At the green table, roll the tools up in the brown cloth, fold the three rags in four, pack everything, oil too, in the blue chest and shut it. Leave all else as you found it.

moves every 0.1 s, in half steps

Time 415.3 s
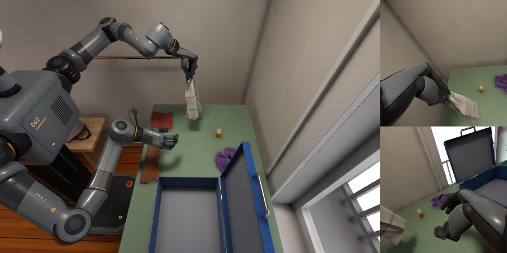C549 R475665382554558561575500433045t517516623i526578625m506578624r485578621e410651284 L499622432509599486416500445000t515463624i523456623m506449625r487453621e403591483

hold
hold
hold
hold
hold
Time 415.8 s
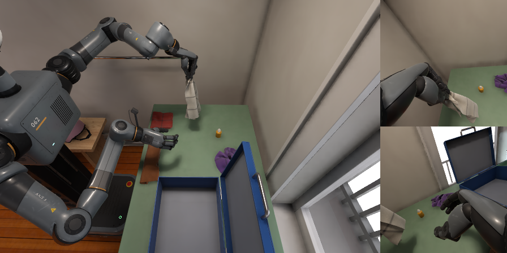C549 R475665382554558561575500433045t517516623i526578625m506578624r485578621e410651284 L499622432509599486416500445000t515463624i523456623m506449625r487453621e403591483

hold
hold
hold
hold
hold
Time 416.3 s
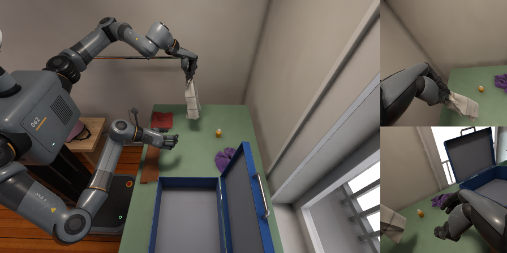C549 R475665382554558561575500433045t517516623i526578625m506578624r485578621e410651284 L499622432509599486416500445000t515463624i523456623m506449625r487453621e403591483

hold
hold
hold
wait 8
R500500500502502499500t500504500i500498500m500498500r500497500 L500498497
Rt500505500i500495500m500495500r500495500 L498498494499498498500
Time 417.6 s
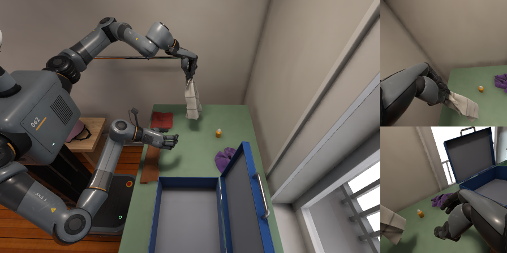C549 R475665382555557561574500433044t517517623i526577625m506577624r485577621e410652284 L499622432509599486416500445000t515463624i523456623m506449625r487453621e404591483

R497500500502502499500 L498498491
R496500501503504497500t500501500i500499500m500501500r500497500e489516509 L498498488499496498500
R496500501503506497500t500506499i500498500m500499500e484526516 L497498484496496498500
R497500500503508497500t500501500i500499500m500499500e484526516 L497498481495496497500
R497500503505508496500t500506499i500496500m500497500e486526517 L497496481495494497500
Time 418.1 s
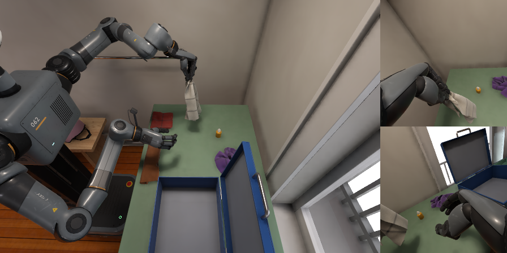C549 R474665382558555560571500430033t517523623i526573624m506573624r485572621e407656287 L499622428512598483418500443000t515463624i523456623m506449625r487453621e404591483

R497500503503508495500t500498500i500499500 L497496481497494497500
R496502501503508495500e484524518 L496498480497494497500
R496502501505508496500t500497501i500501500 L498498478496496498500
R496500501505508496500 L496498480496496498500
R496500501503508495500e492514515 L497496481495494497500
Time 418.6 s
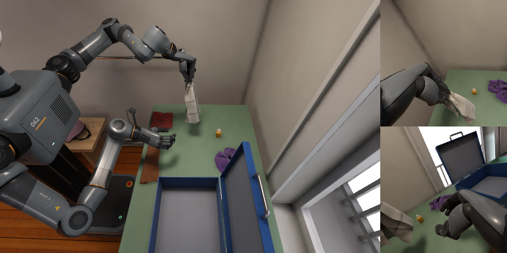C549 R473665383565550557566500425033t517522624i526572625m506572624r485572621e404661291 L498621423515597481421500439000t515463624i523456623m506449625r487453621e407591481

R497500503502508496500 L497498481496494495500
R497502503503508497500e487520519 L496498480497494497500
R496502501505508496500e483522520 L496498480497496497500e508494494
R496500501503508495500e481522521 L498496478495496497500
R496500501503508495500 L496496480495494497500
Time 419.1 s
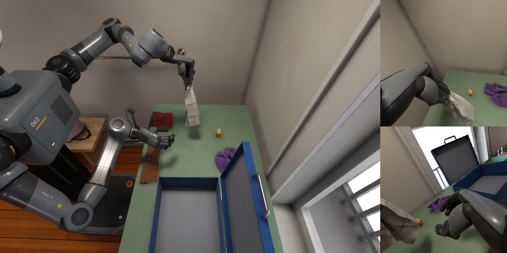C549 R473665383571546554560500420033t517522624i526572625m506572624r485572621e401666296 L498620417519596478424500435000t515463624i523456623m506449625r487453621e409590480

R495500504503508495500e484518518 L496498480497494497500
R495502504505508496500e481520521 L499498480497496497500
R496500501503508497500e481518521 L497498481497496497500
R496500501502506496500e483514517 L497498484497496497500
R498500501502506496500e484514516 L498498486497496497500
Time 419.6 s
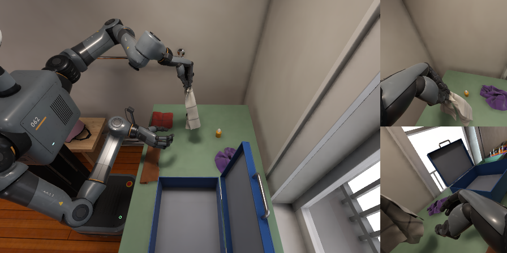C549 R472665383576542550555500416033t517522624i526572625m506572624r485572621e396671301 L497620412523594476427500431000t515463624i523456623m506449625r487453621e411590478

Re486514514 L500498490
R500500500502502499500 L498500494497498500500
Re489506506
L500498500500500500500
L500498500
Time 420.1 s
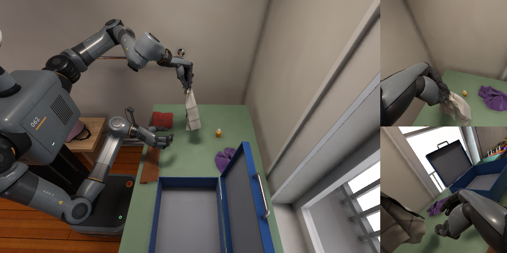C549 R472665383577540549553501415033t517522624i526572625m506572624r485572621e393673303 L497619411524594475428500430000t515463624i523456623m506449625r487453621e412591477

hold
hold
hold
hold
hold
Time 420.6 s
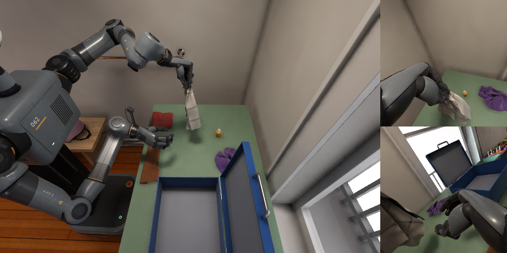C549 R472665383578540549553501415033t517522624i526572625m506572624r485572621e393673303 L497619410524594475428500430000t515463624i523456623m506449625r487453621e412591477

hold
hold
hold
hold
hold
hold
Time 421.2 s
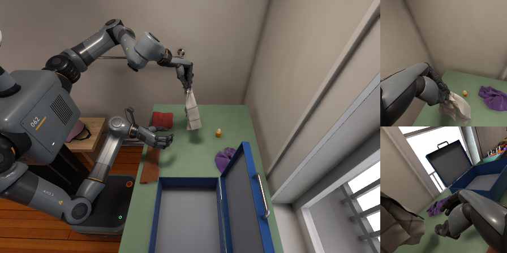C549 R472665383578540549553501415033t517522624i526572625m506572624r485572621e393673303 L497619410524594475428500430000t515463624i523456623m506449625r487453621e412591477

hold
hold
hold
hold
hold
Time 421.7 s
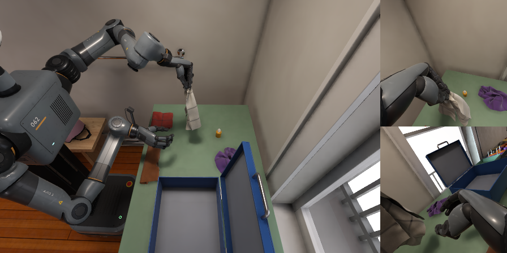C549 R472665383578540549553501415033t517522624i526572625m506572624r485572621e393673303 L497619410524594475428500430000t515463624i523456623m506449625r487453621e412591477

hold
hold
hold
hold
hold
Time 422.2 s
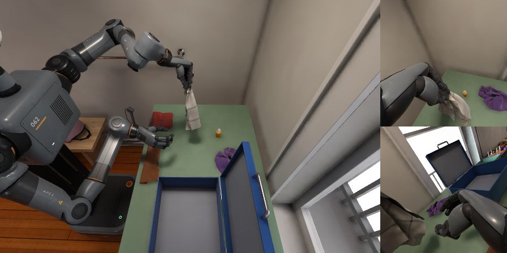C549 R472665383578540549553501415033t517522624i526572625m506572624r485572621e393673303 L497619410524594475428500430000t515463624i523456623m506449625r487453621e412591477

hold
hold
hold
hold
hold
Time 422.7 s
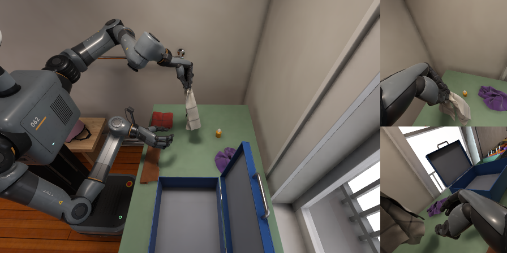C549 R472665383578540549553501415033t517522624i526572625m506572624r485572621e393673303 L497619410524594475428500430000t515463624i523456623m506449625r487453621e412591477

hold
hold
hold
hold
hold
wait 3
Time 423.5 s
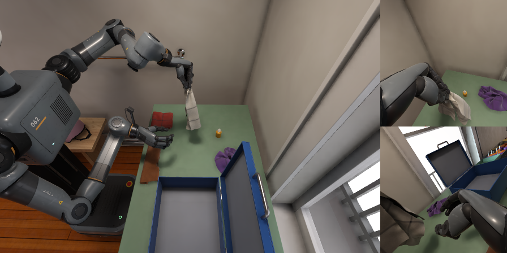C549 R472665383578540549553501415033t517522624i526572625m506572624r485572621e393673303 L497619410524594475428500430000t515463624i523456623m506449625r487453621e412591477

hold
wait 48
R501500502t500504500i500496500m500496500r500495500
R505502503500500497500t500505499i500498500m500499500
R512504508502502496500t500502500m500499500r500499500
R517506512503502495500t500502500i500499500r500499500
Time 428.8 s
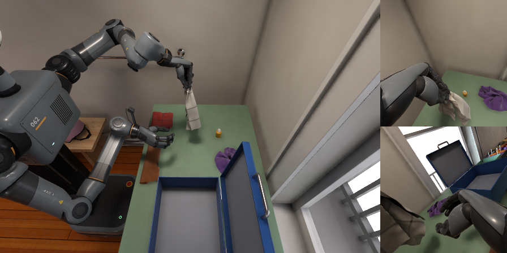C549 R473665384578539548552500415028t517525623i526570625m506570624r486568621e394673304 L497619410524594475428500430000t515463624i523456623m506449625r487453621e412591477

R523506512505502493500t501507498i500496499m500498499
R526506512504502492500t500501500i500499500m500499500
R527506514504502492500t500505499i500497500m500498500
R529506513505502493500t499497501i500500501m500499501
R529506513503502495500t500501500i500499500
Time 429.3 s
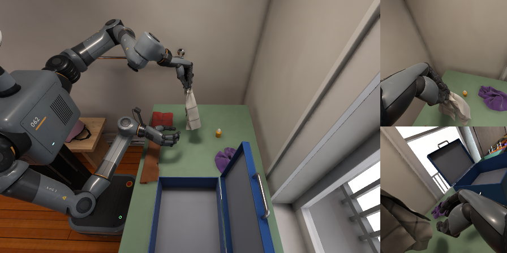C549 R480667388582532548551500414021t517529623i525566625m506568624r486568621e396672308 L497619410524594475428500430000t515463624i523456623m506449625r487453621e412591477

R530506511503502495500t500497501i500501500e517490512
R529506510502500496500
R530504508502500496500
R531504506t500499500
R531504506502500499500
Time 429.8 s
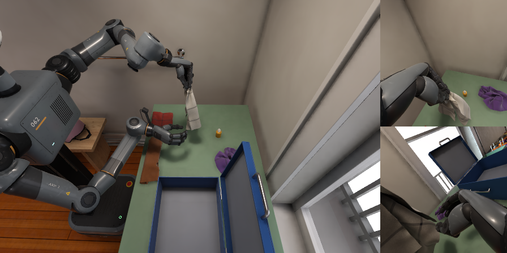C549 R489668390583527548550500413024t517527624i525567625m506568625r486568621e400669312 L497619410524594475428500430000t515463624i523456623m506449625r487453621e412591477

R531504506502500499500
R531502506
R532500504502500499500
R531502506
R526502507e518486509
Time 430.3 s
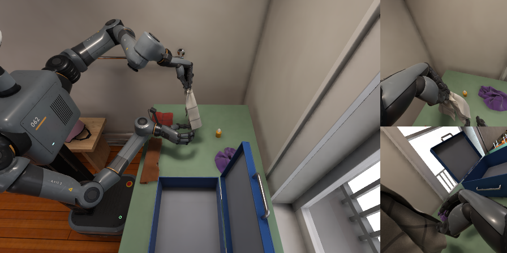C549 R498669392584526548550500413025t517526624i525567625m506568625r486568621e403667315 L497619410524594475428500430000t515463624i523456623m506449625r487453621e412591477

R521502506e514488507
R515500503
R508500504
hold
hold
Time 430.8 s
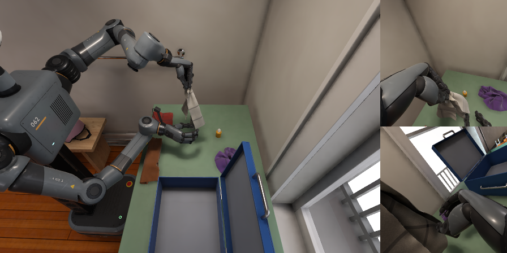C549 R501669393584526548550500413025t517526624i525567625m506568625r486568621e406665317 L497619410524594475428500430000t515463624i523456623m506449625r487453621e412591477

hold
hold
hold
hold
hold
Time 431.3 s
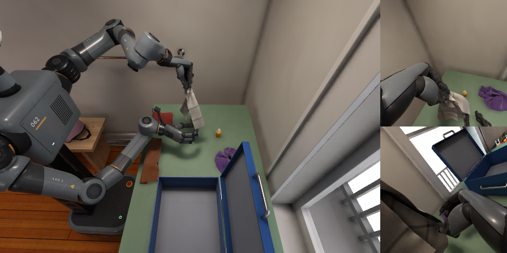C549 R501669393584526548550500413025t517526624i525567625m506568625r486568621e406665317 L497619410524594475428500430000t515463624i523456623m506449625r487453621e412591477

hold
hold
hold
hold
hold
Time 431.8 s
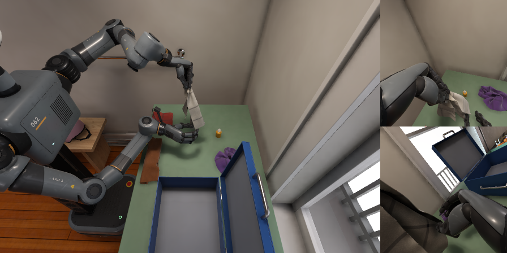C549 R501669393584526548550500413025t517526624i525567625m506568625r486568621e406665317 L497619410524594475428500430000t515463624i523456623m506449625r487453621e412591477

hold
hold
hold
hold
hold
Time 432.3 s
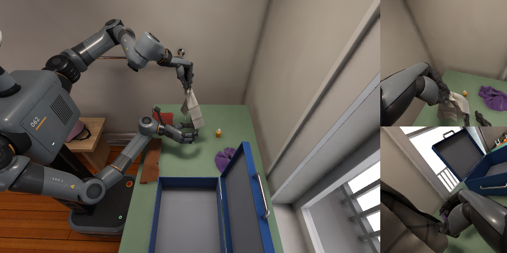C549 R501669393584526548550500413025t517526624i525567625m506568625r486568621e406665317 L497619410524594475428500430000t515463624i523456623m506449625r487453621e412591477

hold
hold
hold
hold
hold
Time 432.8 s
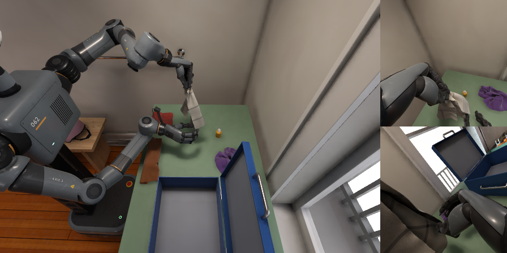C549 R501669393584526548550500413025t517526624i525567625m506568625r486568621e406665317 L497619410524594475428500430000t515463624i523456623m506449625r487453621e412591477

hold
hold
hold
hold
hold
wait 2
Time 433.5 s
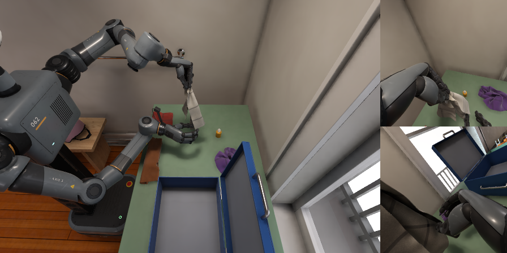C549 R501669393584526548550500413025t517526624i525567625m506568625r486568621e406665317 L497619410524594475428500430000t515463624i523456623m506449625r487453621e412591477

R502500499
R503500497
R505498496
R506498495
R509498492499498498500
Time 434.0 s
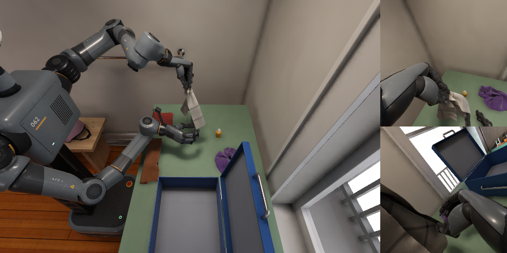C549 R502669392584526548550500413025t517526624i525567625m506568625r486568621e406665317 L497619410524594475428500430000t515463624i523456623m506449625r487453621e412591477

R511500494
R510500497500500500500
R511498501
R510498502
R510500502
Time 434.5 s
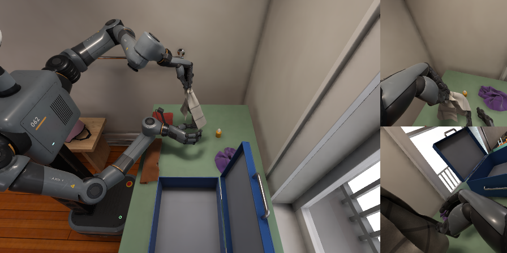C549 R505669392584526548550500414025t517526624i525567625m506568625r486568621e407664317 L497619411524594475428500430000t515463624i523456623m506449625r487453621e412591477

R507500502
hold
hold
hold
hold
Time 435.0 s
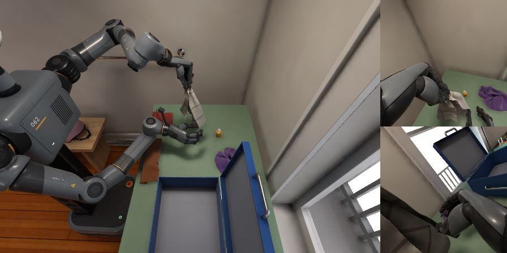C549 R506669392584526549550500414025t517526624i525567625m506568625r486568621e407664317 L497619410524594475428500430000t515463624i523456623m506449625r487453621e412591477

hold
hold
hold
hold
hold
hold
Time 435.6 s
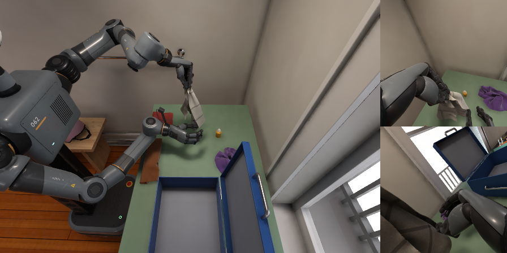C549 R506669392584526548550500414025t517526624i525567625m506568625r486568621e407664317 L497619410524594475428500430000t515463624i523456623m506449625r487453621e412591477

hold
hold
hold
hold
R496498498t500499500i500501500m500501500r500501500
R490498498500498500500t500497500i500503500m500502500r500502500
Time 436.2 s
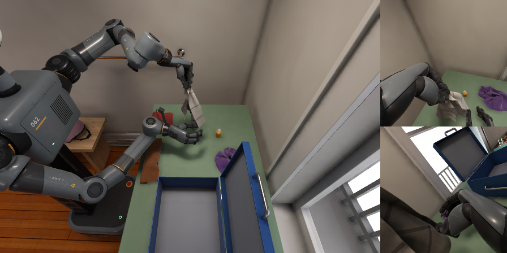C549 R506669392584526549550500414025t517526624i525568625m506568625r486568621e407664317 L497619410524594475428500430000t515463624i523456623m506449625r487453621e412591477

R479498497498496501500r500502500
R469498494500494503500
R462498492500494503500r500501500e487510469
R460498492498492501500
R461496494498490501500
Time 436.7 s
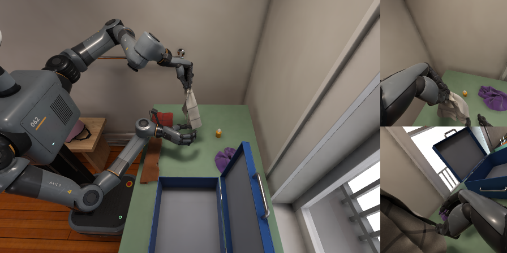C549 R497668391580528553555500416030t517524624i526570625m506570625r485570621e404666311 L497619410524594475428500430000t515463624i523456623m506449625r487453621e412591477

R461496494500490503500e472520476
R462496495498490504500e463526484
R462496498497488503500e457528489
R465494498497486503500e457524486
R465494495497486503500e468516480
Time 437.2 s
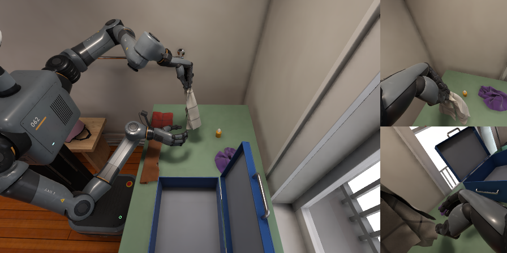C549 R487667390573531560564500423030t517524624i526570625m506570625r485570621e394673306 L497619411524594475428500430000t515463624i523456623m506449625r487453621e412591477

R465494495497486503500e479508471
R466494497497484503500
R469494497498484504500
R469492497498482504500
R473492499497482503500
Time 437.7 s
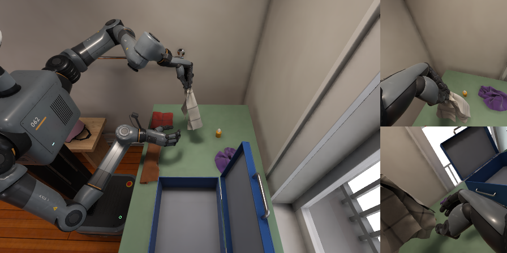C549 R478666389562535570574500433030t517524624i526570625m506570625r485570621e390674298 L497619410524594475428500430000t515463624i523456623m506449625r487453621e412591477

R477494498497486503500
R484496500498490501500
R490496500498492501500
R494498499
hold
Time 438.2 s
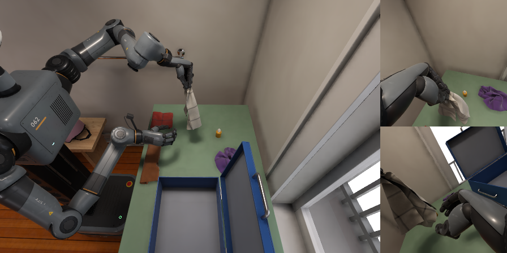C549 R473665389555538574580500440030t517524624i526570625m506570625r485570621e389673293 L497619410524594475428500430000t515463624i523456623m506449625r487453621e412591477

hold
hold
hold
hold
hold
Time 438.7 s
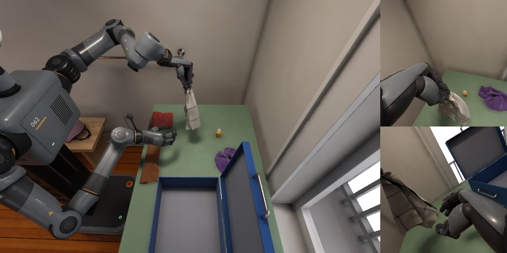C549 R473665389555538574580500440030t517524624i526570625m506570625r485570621e388673293 L497619410524594475428500430000t515463624i523456623m506449625r487453621e412591477

hold
hold
hold
hold
hold
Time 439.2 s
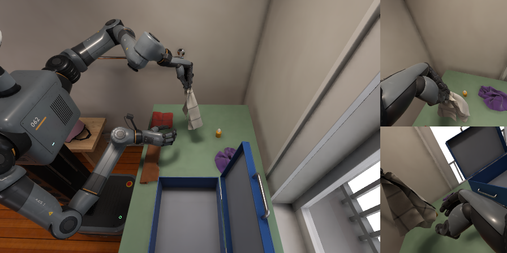C549 R473665389555538574580500440030t517524624i526570625m506570625r485570621e388673293 L497619410524594475428500430000t515463624i523456623m506449625r487453621e412591477

hold
hold
hold
hold
hold
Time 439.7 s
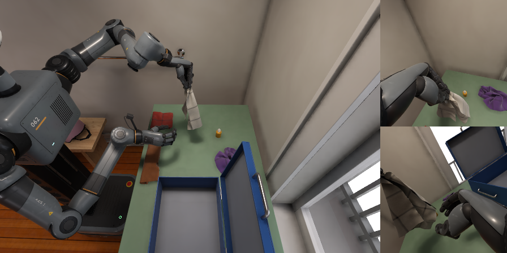C549 R473665389555538574580500440030t517524624i526570625m506570625r485570621e388673293 L497619410524594475428500430000t515463624i523456623m506449625r487453621e412591477

hold
hold
hold
hold
hold
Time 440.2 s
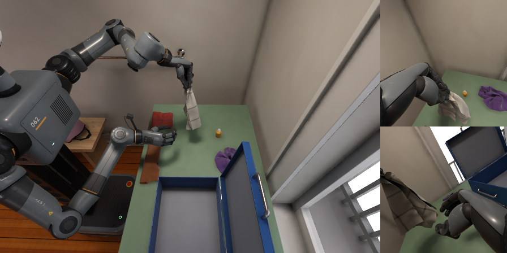C549 R473665389555538574580500440030t517524624i526570625m506570625r485570621e388673293 L497619410524594475428500430000t515463624i523456623m506449625r487453621e412591477

hold
hold
hold
hold
hold
hold
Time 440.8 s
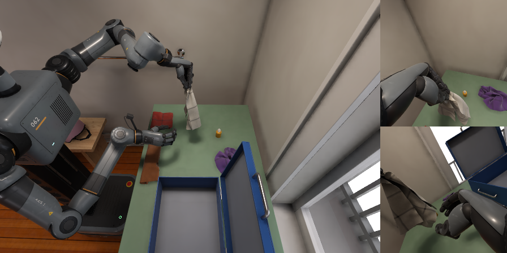C549 R473665389555538574580500440030t517524624i526570625m506570625r485570621e388673293 L497619410524594475428500430000t515463624i523456623m506449625r487453621e412591477

hold
hold
hold
hold
hold
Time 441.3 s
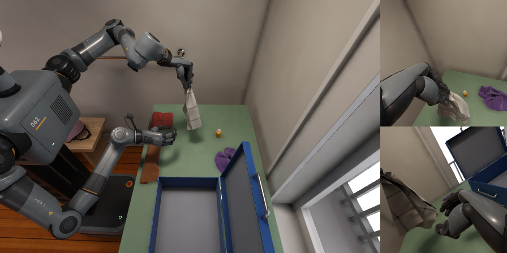C549 R473665389555538574580500440030t517524624i526570625m506570625r485570621e388673293 L497619410524594475428500430000t515463624i523456623m506449625r487453621e412591477

hold
hold
hold
hold
hold
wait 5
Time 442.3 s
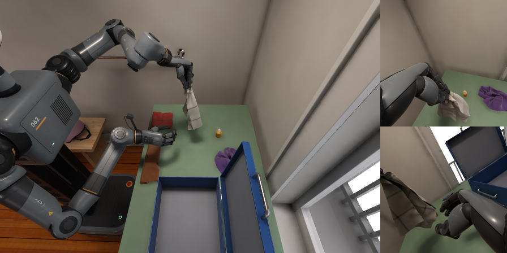C549 R473665389555538574580500440030t517524624i526570625m506570625r485570621e388673293 L497619410524594475428500430000t515463624i523456623m506449625r487453621e412591477

hold
hold
hold
hold
hold
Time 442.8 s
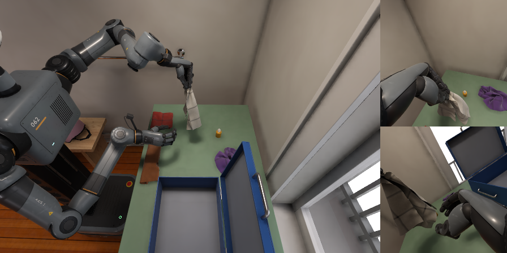C549 R473665389555538574580500440030t517524624i526570625m506570625r485570621e388673293 L497619410524594475428500430000t515463624i523456623m506449625r487453621e412591477

hold
hold
hold
hold
hold
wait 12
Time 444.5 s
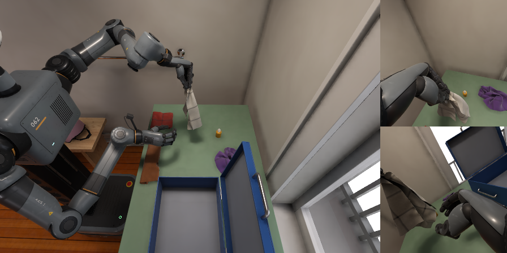C549 R473665389555538574580500440030t517524624i526570625m506570625r485570621e388673293 L497619410524594475428500430000t515463624i523456623m506449625r487453621e412591477

hold
hold
hold
hold
hold
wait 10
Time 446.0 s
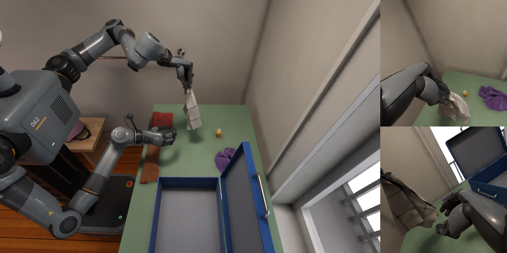C549 R473665389555538574580500440030t517524624i526570625m506570625r485570621e388673293 L497619410524594475428500430000t515463624i523456623m506449625r487453621e412591477

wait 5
R503498500502502499500t500501500m500499500r500497500
R506496501502504499500t500505499i500497499m500498499e507498505
R511492501503508497500t500502500i500498500m500498500r500498500e509498511
R517488502505510496500t500503500m500499500
R523486502506514495500t501508498i500496499m500498499
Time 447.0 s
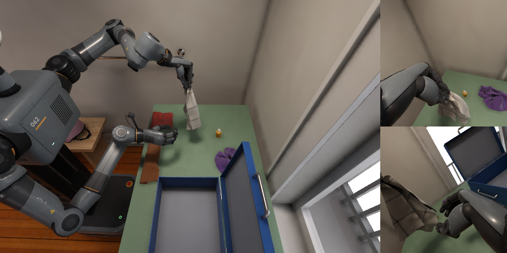C549 R476663389560535572577500436025t517526623i525568624m506568625r486568621e390673295 L497619410524594475428500430000t515463624i523456623m506449625r487453621e412590477

R527486504506514495500t500501500i500499500m500499500
R529486504505514493500t500497500
R529488504505514493500t499495501m500501501
R529490504505512496500
R531490506505508496500
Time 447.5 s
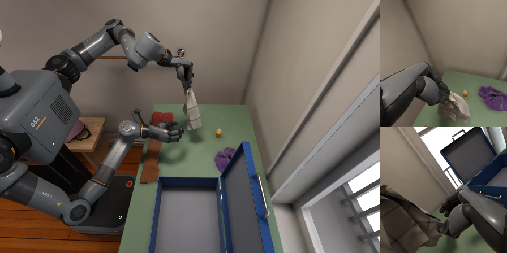C549 R484660390570528566568500427025t517526623i525567624m506568625r486568621e393673304 L497619410524594475428500430000t515463624i523456623m506449625r487453621e412591477

R531494506503506497500e521492516
R529496507502504499500e521490513
R529496507
R531498506
R531500506500502500500
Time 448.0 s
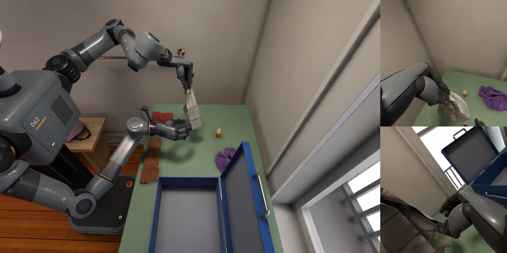C549 R492658392572526564566500425025t517526623i525567624m506568625r486568621e398671308 L497619410524594475428500430000t515463624i523456623m506449625r487453621e412591477

R530502508
R530502511
R530502508
R528502505
R522504505e515488506
